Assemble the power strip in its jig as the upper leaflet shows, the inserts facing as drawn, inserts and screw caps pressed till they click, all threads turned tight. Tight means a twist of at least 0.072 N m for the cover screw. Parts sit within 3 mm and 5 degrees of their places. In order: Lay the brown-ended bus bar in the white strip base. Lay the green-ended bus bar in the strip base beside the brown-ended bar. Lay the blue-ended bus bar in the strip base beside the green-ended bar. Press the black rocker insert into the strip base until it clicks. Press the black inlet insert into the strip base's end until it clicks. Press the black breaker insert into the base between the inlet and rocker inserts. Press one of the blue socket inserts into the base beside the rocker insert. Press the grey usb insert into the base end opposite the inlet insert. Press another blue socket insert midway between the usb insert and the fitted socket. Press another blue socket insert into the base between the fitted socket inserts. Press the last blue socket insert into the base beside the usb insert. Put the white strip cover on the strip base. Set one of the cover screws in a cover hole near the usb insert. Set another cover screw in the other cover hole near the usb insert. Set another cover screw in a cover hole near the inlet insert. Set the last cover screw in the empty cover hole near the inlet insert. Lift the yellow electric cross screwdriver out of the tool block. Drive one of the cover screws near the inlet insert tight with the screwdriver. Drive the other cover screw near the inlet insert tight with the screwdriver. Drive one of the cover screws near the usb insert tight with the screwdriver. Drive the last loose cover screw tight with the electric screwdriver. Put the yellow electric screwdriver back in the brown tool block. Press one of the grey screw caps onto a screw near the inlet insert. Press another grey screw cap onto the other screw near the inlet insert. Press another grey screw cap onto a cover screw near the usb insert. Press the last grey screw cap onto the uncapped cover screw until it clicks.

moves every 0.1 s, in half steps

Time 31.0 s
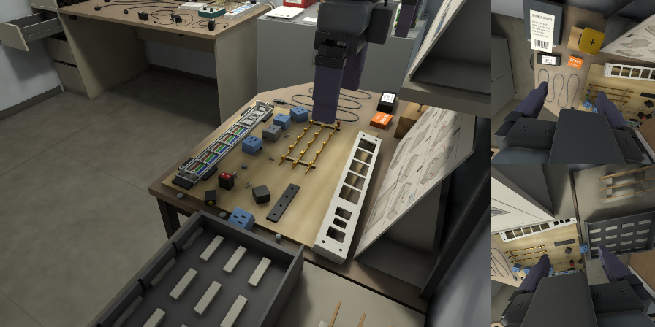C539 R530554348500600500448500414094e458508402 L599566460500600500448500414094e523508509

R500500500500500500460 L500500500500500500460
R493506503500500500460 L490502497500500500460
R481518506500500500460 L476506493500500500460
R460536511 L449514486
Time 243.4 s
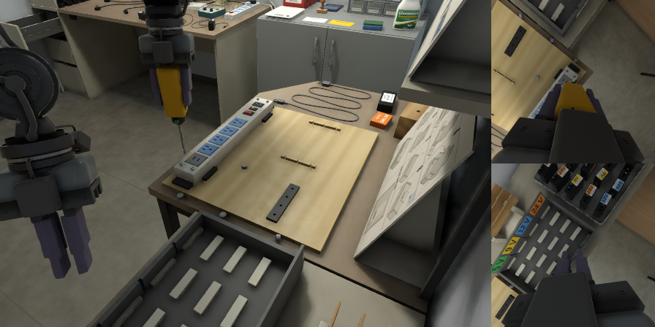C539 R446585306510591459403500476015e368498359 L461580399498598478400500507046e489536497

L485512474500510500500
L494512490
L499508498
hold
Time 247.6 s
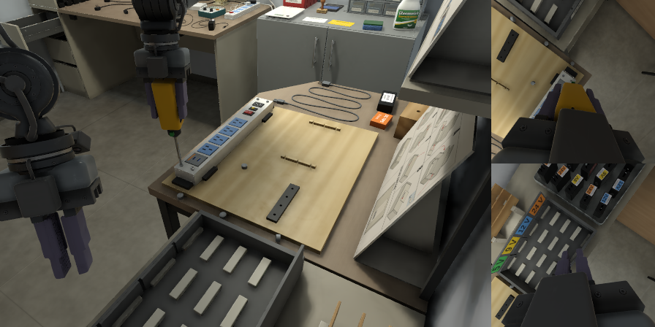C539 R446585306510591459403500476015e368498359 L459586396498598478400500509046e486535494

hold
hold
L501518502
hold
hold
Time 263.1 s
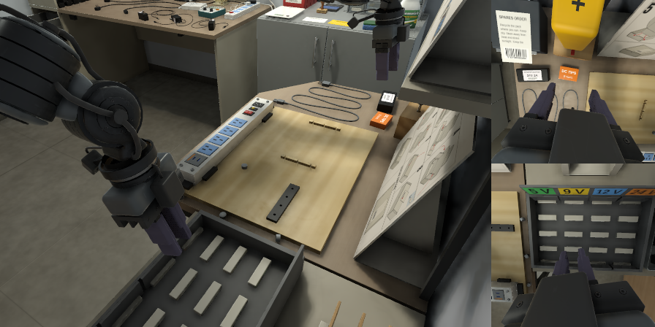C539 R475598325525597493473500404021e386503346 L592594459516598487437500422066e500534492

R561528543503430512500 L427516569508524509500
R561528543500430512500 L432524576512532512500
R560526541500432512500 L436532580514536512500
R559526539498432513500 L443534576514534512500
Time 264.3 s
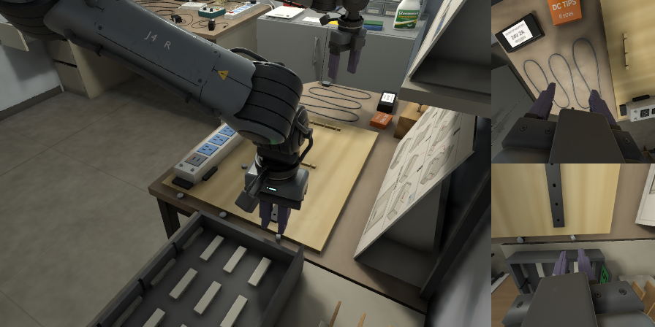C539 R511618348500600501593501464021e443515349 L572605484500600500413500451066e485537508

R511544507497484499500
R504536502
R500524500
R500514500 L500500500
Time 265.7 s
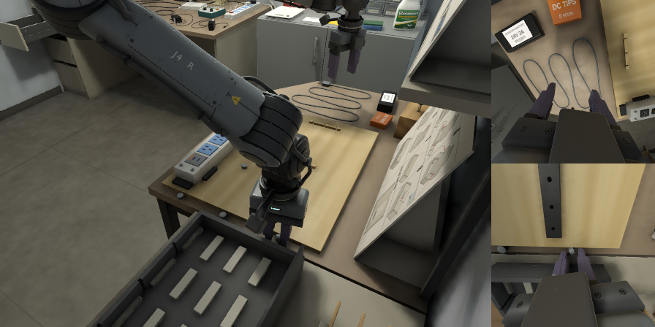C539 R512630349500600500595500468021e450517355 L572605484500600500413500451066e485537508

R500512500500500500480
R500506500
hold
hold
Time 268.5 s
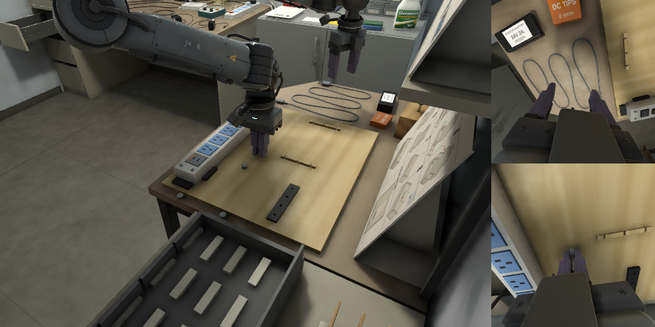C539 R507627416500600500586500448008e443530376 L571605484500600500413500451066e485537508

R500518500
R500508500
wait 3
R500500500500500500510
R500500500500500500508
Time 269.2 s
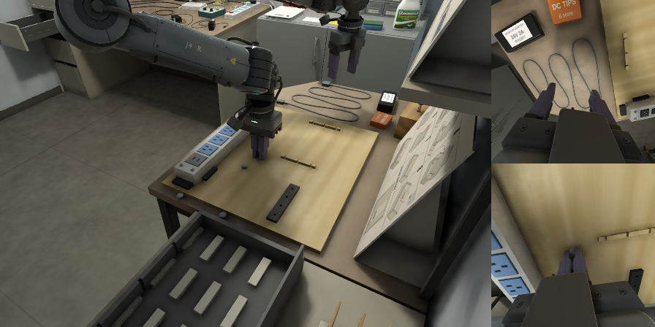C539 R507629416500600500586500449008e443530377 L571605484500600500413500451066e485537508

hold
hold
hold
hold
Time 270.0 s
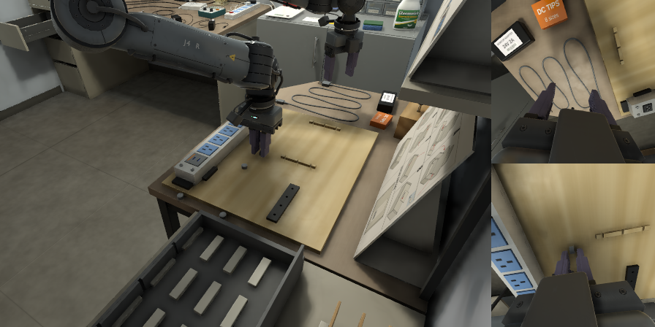C539 R507624416500600500585500448016e442530376 L567605481500600501406500466065e483536509

R489454478503510498500 L449512451500558500500
R482452455507520496500 L440512443501566502500
R472456430510530494500 L437512438503570501500
R464462414513540490500 L437514438502570499500
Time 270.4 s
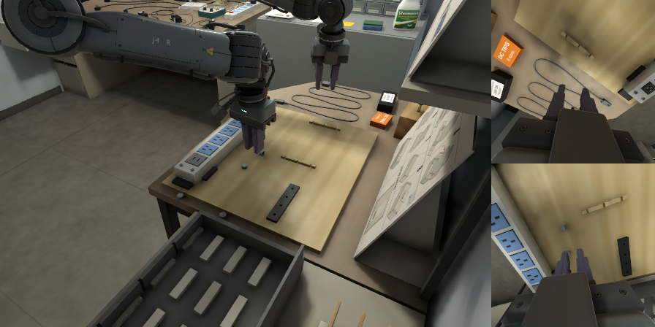C539 R502614404505600506574500433016e431530371 L555608468501600503401500516031e480536515

R460464403513546487500 L436514440500570500500
R459466397512546486500 L435514439500572500500
R459466394511546484500 L438512437500572500500
R461466393510548482500 L439512438500570500500
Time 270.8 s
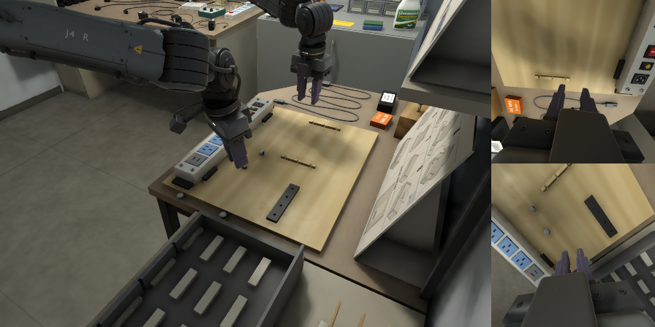C539 R493606382519598510546500411016e409523359 L541611454503600502424500565031e483535521

R461466393509548480500 L439512438502570499500
R460466391506548480500 L438514439502570499500
R463466396505546481500e422434468 L439512438500570500500e532502490
R467468406503540482500 L439512438500570500500e531502481
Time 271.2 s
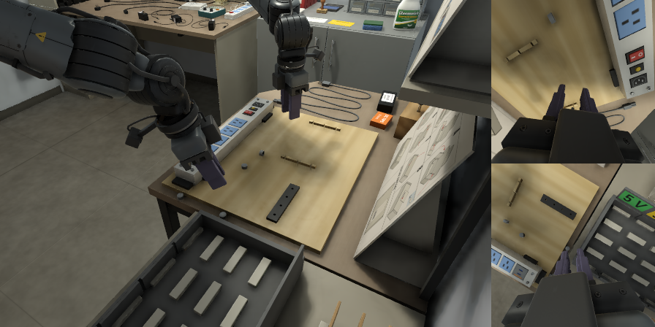C539 R485599359536593505513500401016e389510351 L527614441505600502469500595031e491535521

R473476425501532486500 L439512438499570498500e537500476
R481484449499522491500 L439512438499572498500
R491492473500512496500 L439512441499570498500
L439514438499568498500
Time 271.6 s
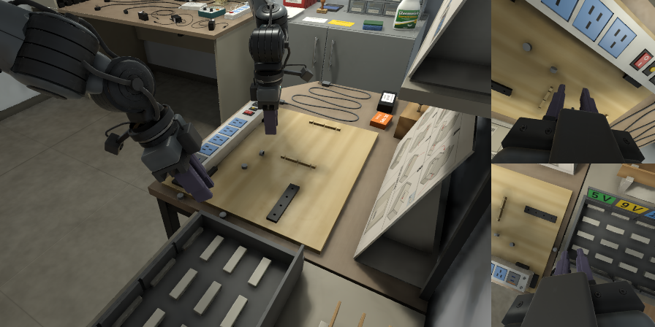C539 R481596349542591500499500400016e382502349 L515616429507600499517500599031e500535514

R499500498 L447518448500558500500
L460520461500544500500
L473520474498530501500
R500500500 L488518488498514501500
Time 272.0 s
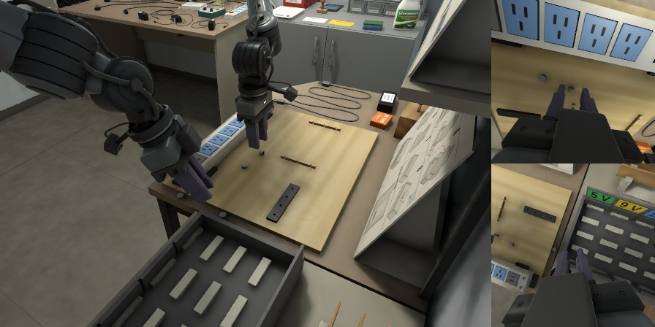C539 R481596349542591499498500400016e381502349 L505621420506600496551500586031e505535505

L497512495500504500500
hold
hold
L499500503
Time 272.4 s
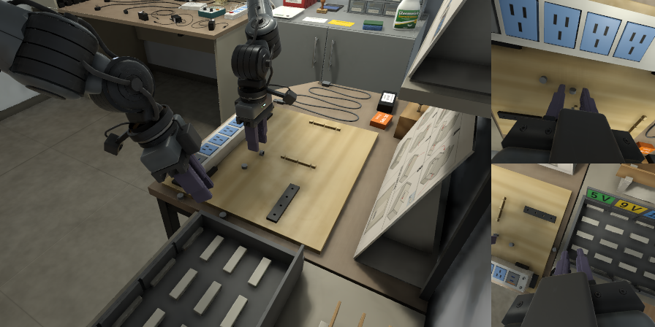C539 R481596349542591499498500400016e381502349 L505622419506600497552500586031e506534504

hold
L500502500
L498506501
L498512501498498501500
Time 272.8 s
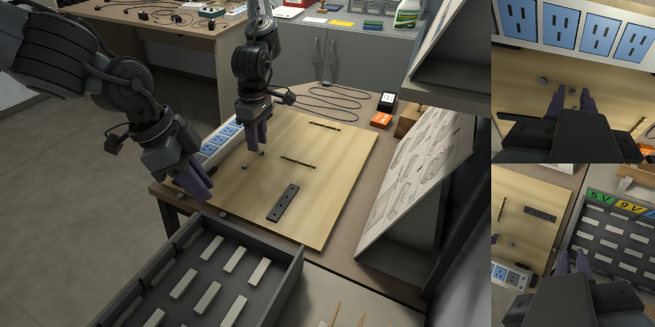C539 R481596349542591499498500400016e381502349 L505623420506600496551500586031e506534504

L498518504
L499520503500498500500
L500520500
L499518498
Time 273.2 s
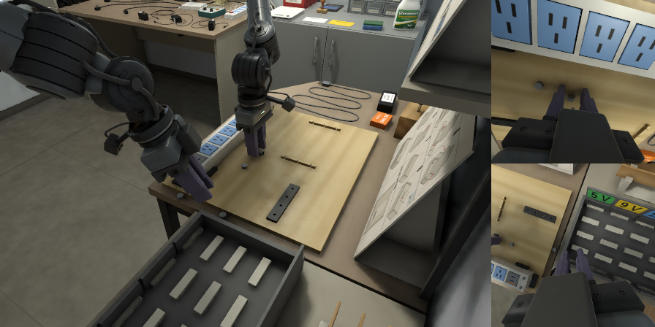C539 R481596349542591499498500400016e381502349 L505628420506600496550500586031e506534503

L500512500
L502506499500500500469
hold
hold
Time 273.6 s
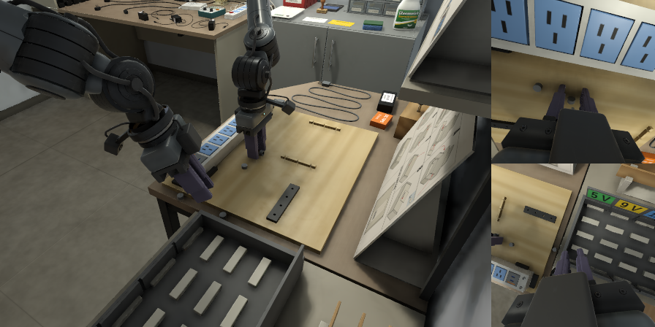C539 R481596349542591499498500400016e381502349 L505629420506600496550500586023e507534502

hold
hold
hold
L500498500
L500490500
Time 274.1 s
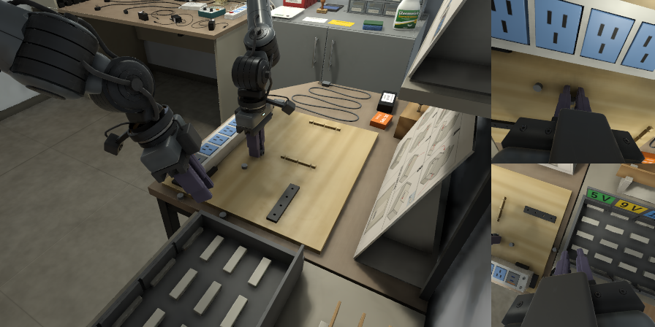C539 R481596349542591499498500400016e381502349 L505629420506600496550500586014e507534502

L501478502
L501466502500498500500
L500462504501492502500
L498462508501480502500
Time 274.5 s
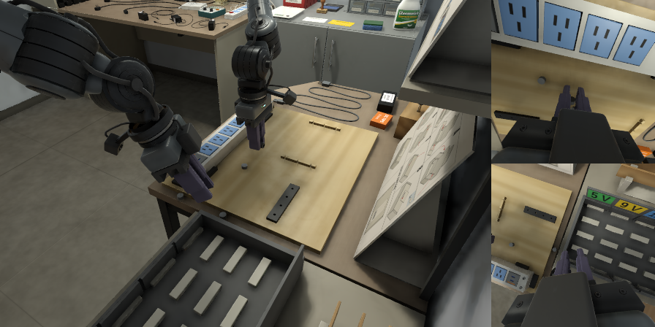C539 R481596349542591499498500400016e381502349 L505622420506600496548501588014e505535505

L499468514501464502500
L501478521501448502500
L502486527501438502500
L501488529501432502500
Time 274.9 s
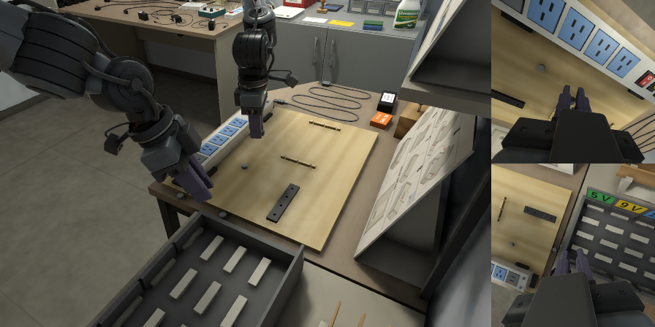C539 R481596349542591499498500400016e381502349 L505617424505600499513501599014e499536511

L501490529501428502500
L501490529499428503500
L501490529499428503500
L501490529499428503500
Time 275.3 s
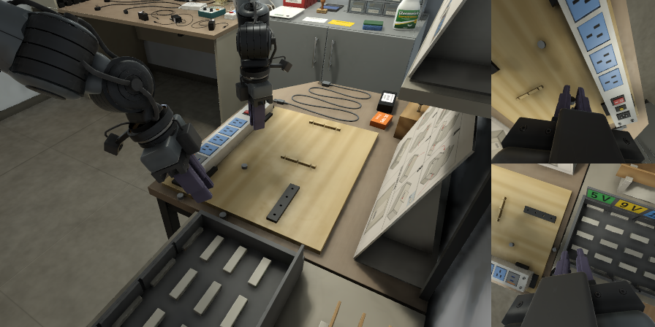C539 R481596349542591499498500400016e381502349 L505614431502600501459500591014e491536517

L500490528499428503500
L503488528498428501500
L502488531498428501500
L503490536498430501500e463494524
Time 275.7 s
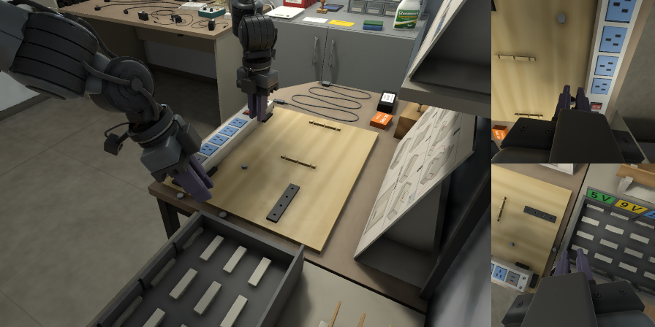C539 R481596349542591499498500400016e381502349 L506612438500600500417500556014e484535523

L502490538500430500500
L500488539500428500500
L505488544500428500500
L505488546500430500500
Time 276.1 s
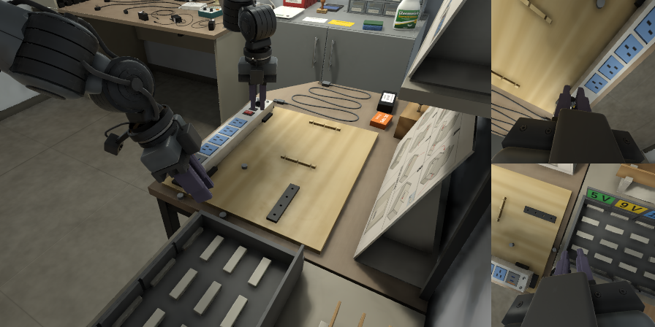C539 R481596349542591499498500400016e381502349 L507609447500600499400500503014e476533529

L503488540495434499500
L506490536484440496500
L505492532469450488500
L508492528457460479500
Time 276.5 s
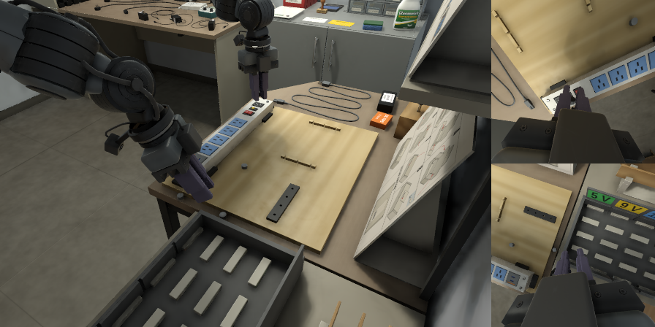C539 R481596349542591499499500400016e381502349 L508607455505599487409499459014e457527533

L512490528449468470500e363418513
L515488528445472463500
L515484526443474460500
L512480523444474457500
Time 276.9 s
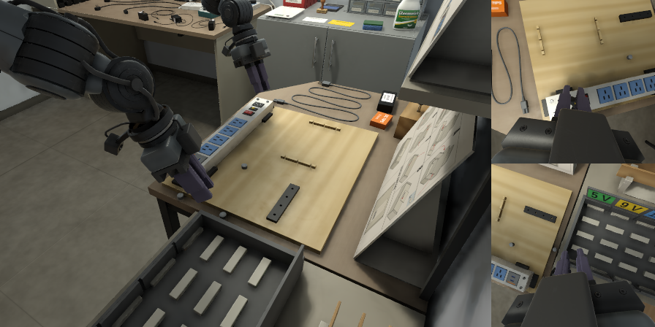C539 R481596349542591499499500400016e381502349 L511604461535583456421501438014e436511539

L512480523447474455500
L512478528449474451500
L512478532453474449500
L511480533457472449500
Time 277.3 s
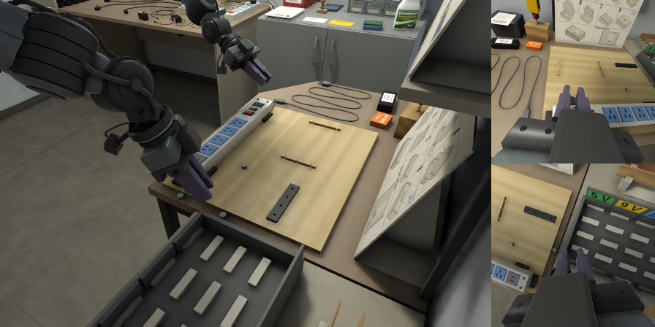C539 R481596349542591499498500400016e381502349 L514600468569544442436500423014e432507540

L509486530465476453500
L505498523473482460500
L504512514483488473500
L502524508492494486500
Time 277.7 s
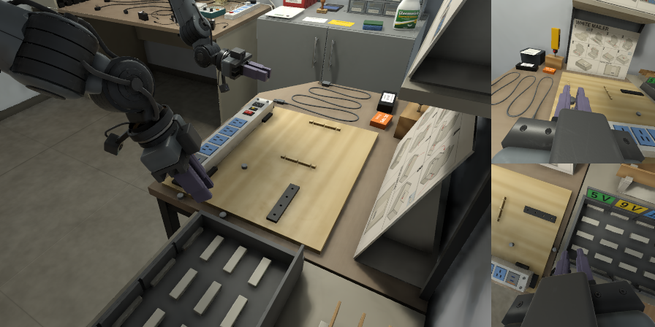C539 R481596349542591499498500400016e381502349 L515599474585509448448500415014e436514531

L502526503
L500520500
L500512500500498500500
hold
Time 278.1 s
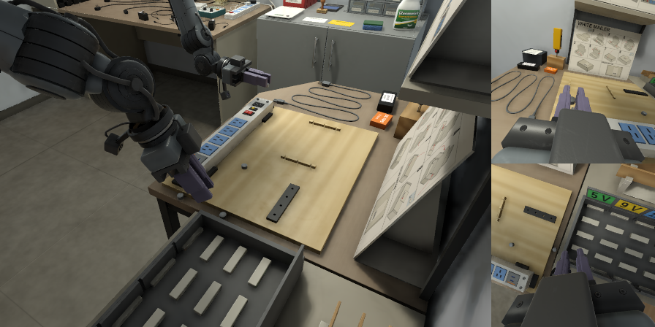C539 R481596349542591499498500400016e381502349 L515603474586507449449500414014e439518529

hold
hold
hold
L501518497
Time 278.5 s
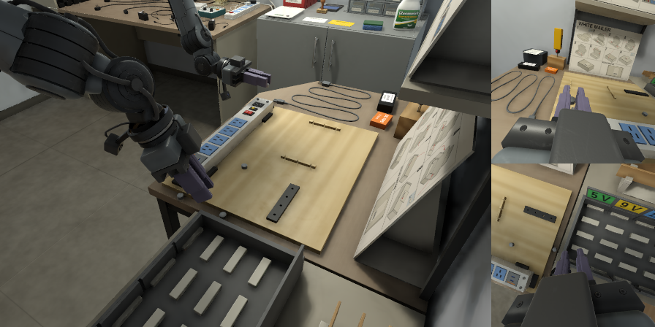C539 R481596349542591499498500400016e381502349 L515604474586507449449500414014e439518528

L502534496498502501500
L503536498
L503534501
L500528500
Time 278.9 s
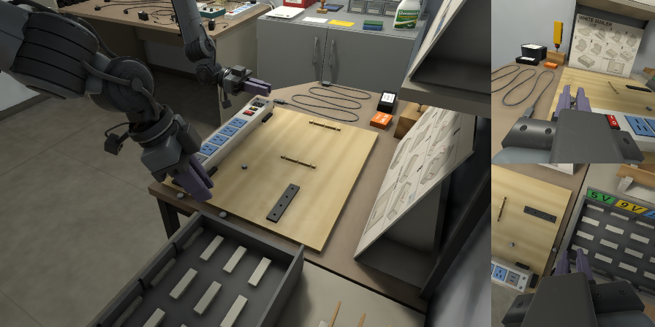C539 R481596349542591499498500400016e381502349 L516612474585506448448499414014e445523525

L500520500
L500514500
L500510500
L502508499
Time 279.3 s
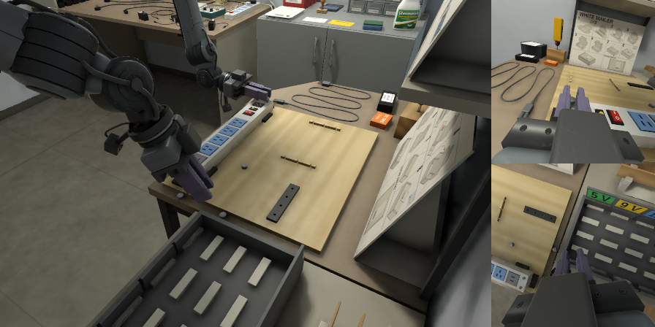C539 R481596349542591499498500400016e381502349 L516615474585507448448499414014e448525523

L502506499
L503504498
L502504499
L502504499
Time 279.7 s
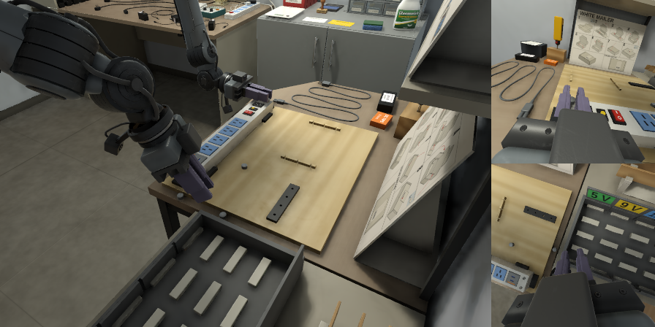C539 R481596349542591499498500400016e381502349 L516616473585507448448500414014e450526523

L502502499
L500502500
hold
L498502501
L496502500501500502500
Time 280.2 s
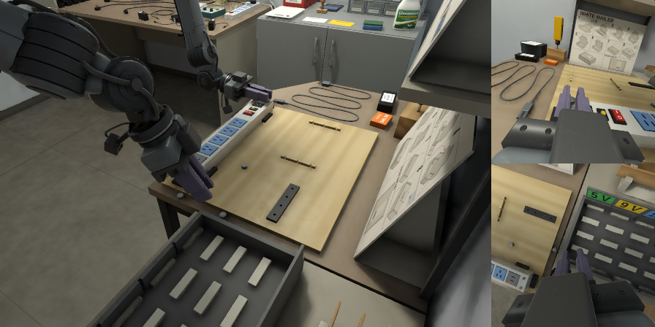C539 R481596349542591499498500400016e381502349 L516616474585506448448499414014e450526522

hold
L496502500
hold
L498504501
L498506501
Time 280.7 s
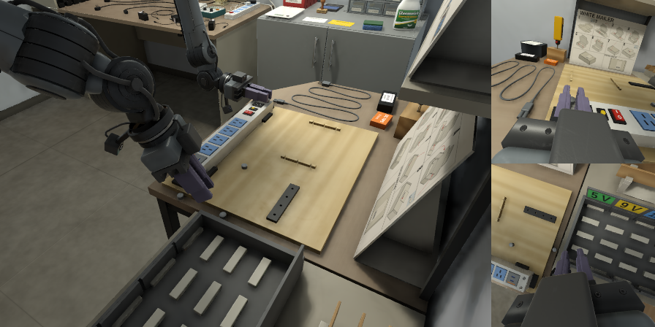C539 R481596349542591499498500400016e381502349 L516616474585507448448499414014e450526522

L500510500
L500514500
L497516499
L497518499
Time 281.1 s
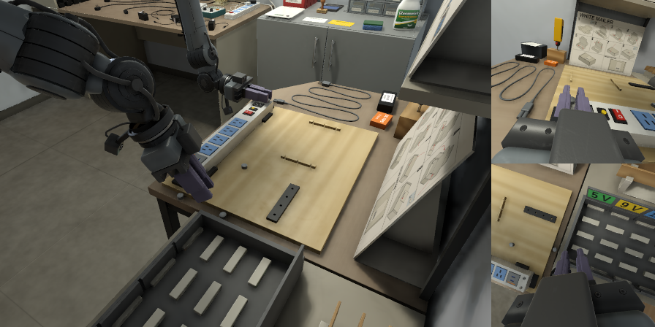C539 R481596349542591499498500400016e381502349 L516616474586504448448500414014e451527521

L497516499
L497508499
L497500499
L497498499
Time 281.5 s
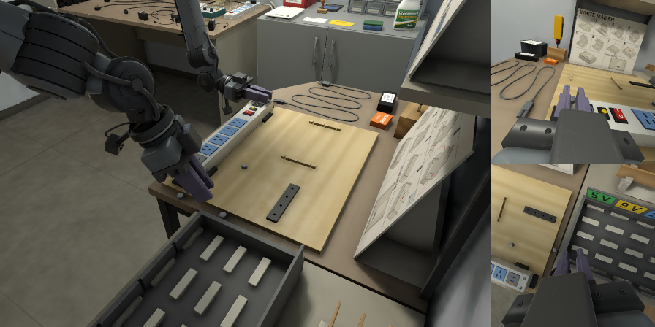C539 R481596349542591499498500400016e381502349 L516617474585507449448500414014e451527522

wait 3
L499500498500500500510
L500500500500500500506
hold
hold
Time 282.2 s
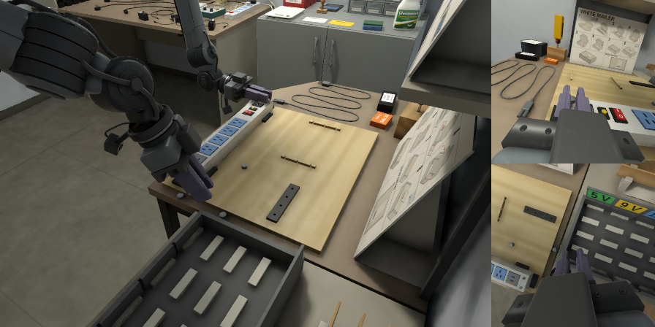C539 R481596349542591499498500400016e381502349 L516616474585507449448500414015e450526522

hold
hold
L500496500500500500511
L500488500
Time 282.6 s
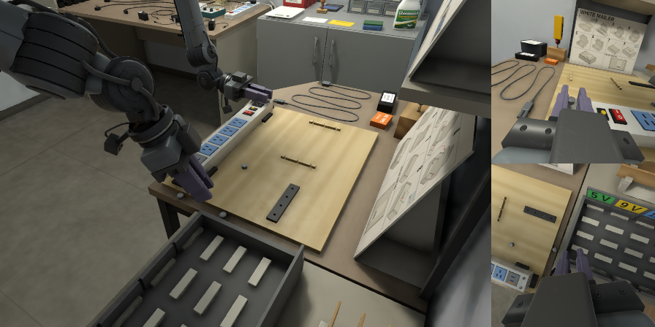C539 R481596349542591499498500400016e381502349 L516616473585507449448500414020e450526522

L498474501
L498458501
L500446500
L500438500
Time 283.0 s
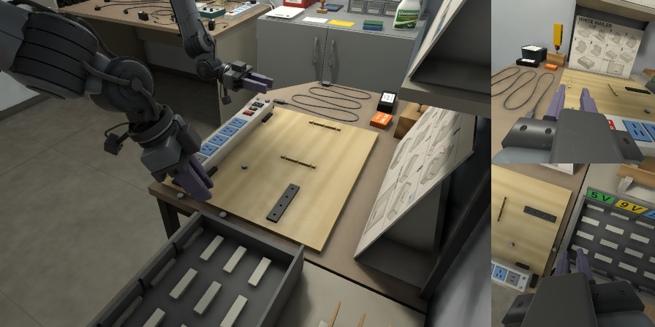C539 R481596349542591499498500400016e381502349 L516606473585508449448500414031e442521527

L499442494501506502500
L496454481504514507500
L491474466511526514500
L484496447517538520500
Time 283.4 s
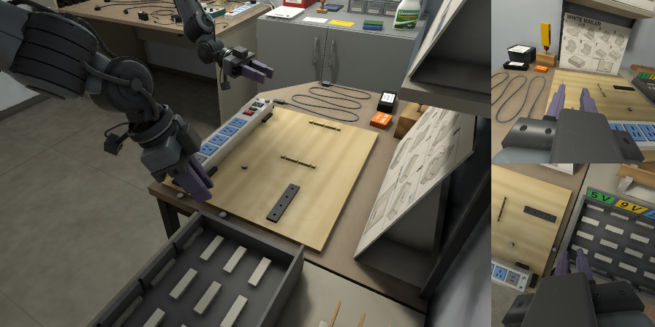C539 R481596349542591499498500400016e381502349 L515598468576518438437500423031e437513536

L480512435523548523500
L477520427529554525500
L475524428532556523500
L474524429536556520500
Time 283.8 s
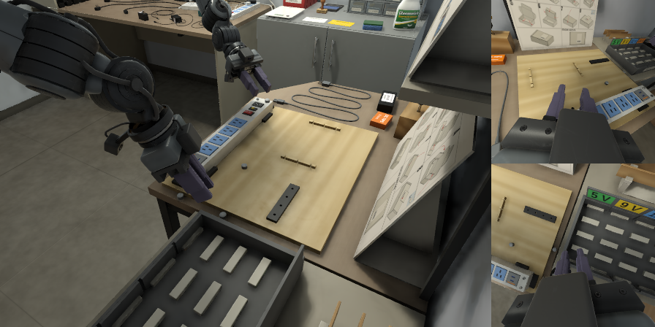C539 R481596349542591499498500400016e381502349 L509602452542545421411500454031e448514548

L475524431538558517500
L475524436539558514500e581542495
L477524439540556508500
L477524439540556504500
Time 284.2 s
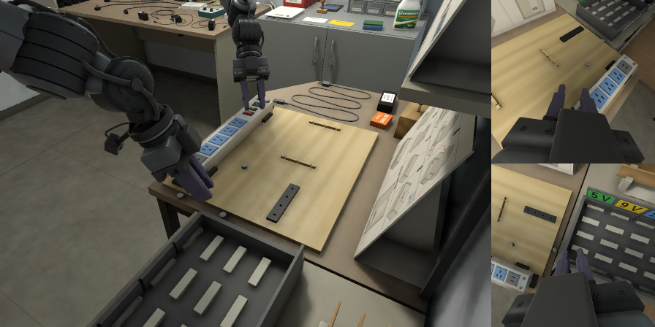C539 R481596349542591499498500400016e381502349 L503607438504570428400500495031e464523548

L480522440541558499500
L484522442542558496500
L484522442540556492500
L485520441538556486500
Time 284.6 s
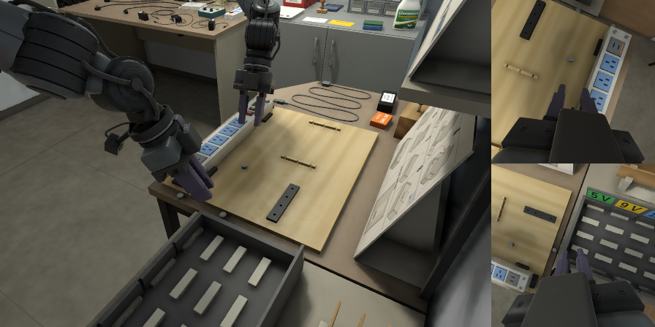C539 R481596349542591499498500400016e381502349 L499612426483588456407501537031e483533532

L487520440536556483500
L490518441534556479500
L491516442532556476500
L492516444528554474500
